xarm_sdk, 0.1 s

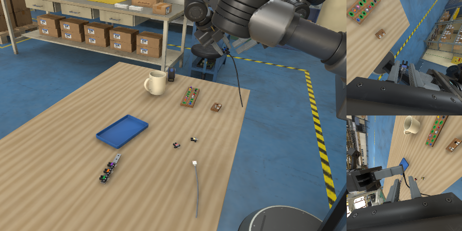R 480 38 329, 68 35 -64, -39 -58 -72, 24. L 527 41 315, -39 -58 -72, -56 -47 68, 25. Camera 281 974 616, 35 -77 -54, -89 -46 8
right.set_servo_cartesian([479.5, 37.6, 328.7, -131.8, -14.9, -50.0])
right.set_gripper_position(185)
left.set_servo_cartesian([527.1, 40.6, 314.5, 136.6, -8.4, -42.5])
left.set_gripper_position(191)

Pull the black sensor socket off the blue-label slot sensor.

right.set_servo_cartesian([495.3, 44.6, 314.5, -131.4, -14.6, -49.8])
left.set_servo_cartesian([527.7, 40.6, 314.2, 136.5, -8.4, -42.5])
left.set_gripper_position(0)
